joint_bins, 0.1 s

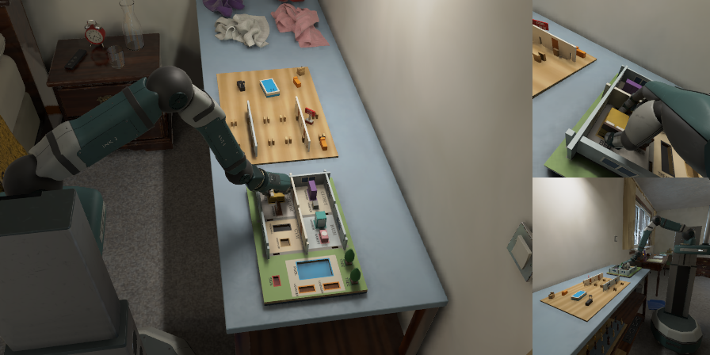R joints 69 63 98 -22 29, 310 -557 50, 32 -2 -95, -3 -100 1, 27, tips 16 18 124, 15 75 125, 6 44 63. Torso joints 758. Base. Camera -725 -372 1214, 68 -10 -72, -14 -99 0

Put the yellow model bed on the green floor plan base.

128 129 128 128 128 30 128 128 128 128 128 128 128 128 128 128 128 128 128
